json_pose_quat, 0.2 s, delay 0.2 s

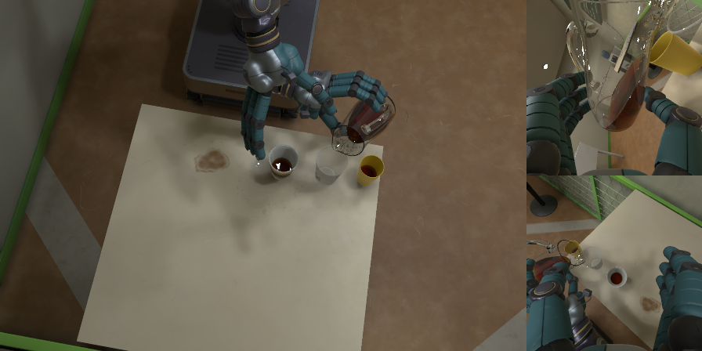R 825 225 314, 51 43 -74, 64 -77 0, 202, tips 0 -119 232, 37 117 235, 0 116 235, -37 116 235. L 672 450 157, 23 97 2, 40 -8 -91, 110, tips 0 73 232, 37 -60 235, 0 -65 234, -37 -62 234. Camera 1476 202 1701, -34 -2 -94, -17 98 4
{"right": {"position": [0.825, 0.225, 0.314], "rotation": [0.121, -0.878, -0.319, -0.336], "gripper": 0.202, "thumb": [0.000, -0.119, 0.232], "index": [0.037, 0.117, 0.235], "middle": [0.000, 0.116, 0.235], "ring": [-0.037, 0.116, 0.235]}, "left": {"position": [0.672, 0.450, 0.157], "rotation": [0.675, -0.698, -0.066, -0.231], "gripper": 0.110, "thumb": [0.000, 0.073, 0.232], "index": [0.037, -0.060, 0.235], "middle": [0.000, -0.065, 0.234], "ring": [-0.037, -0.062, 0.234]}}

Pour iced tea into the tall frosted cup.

{"right": {"position": [0.824, 0.225, 0.315], "rotation": [0.121, -0.878, -0.318, -0.337], "index": [0.037, 0.116, 0.235]}, "left": {"position": [0.685, 0.455, 0.156], "rotation": [0.673, -0.697, -0.066, -0.237], "gripper": 0.095, "thumb": [0.000, 0.036, 0.227], "index": [0.037, -0.044, 0.233], "middle": [0.000, -0.050, 0.233], "ring": [-0.037, -0.046, 0.232]}}
